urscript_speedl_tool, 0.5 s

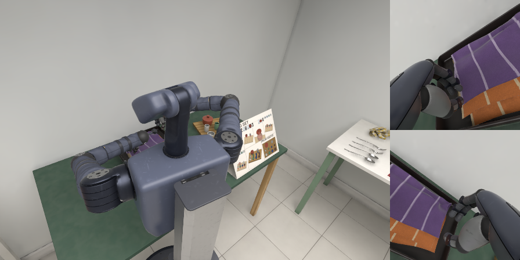R -160 802 1108, -2 100 3, -63 -4 78, 30, tips 15 24 124, 23 69 125, 6 69 125, -10 40 66, -21 39 60. L -308 905 980, -8 99 6, 74 10 -66, 8, tips 15 -36 124, 24 -59 125, 6 -60 125, -10 -40 65, -21 -39 59. Base. Camera 1760, 4 59 80, 100 -7 0

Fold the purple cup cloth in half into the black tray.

speedl(in_tool([0.000, 0.000, 0.000, 0.00, 0.00, 0.00]), a=5) # right
rq_move(175) # right
set_thumb([0.000, 0.000, 0.000]) # right
set_index([0.000, 0.000, 0.000]) # right
set_middle([0.000, 0.000, 0.000]) # right
set_ring([0.000, 0.000, 0.000]) # right
set_little([0.000, 0.000, 0.000]) # right
speedl(in_tool([-0.001, 0.010, 0.041, 0.00, 0.00, 0.00]), a=5) # left
rq_move(220) # left
set_thumb([0.000, 0.000, 0.000]) # left
set_index([0.000, 0.000, 0.000]) # left
set_middle([0.000, 0.000, 0.000]) # left
set_ring([0.000, 0.000, 0.000]) # left
set_little([0.000, 0.000, 0.000]) # left
set_base([0.000, 0.000, 0.000])
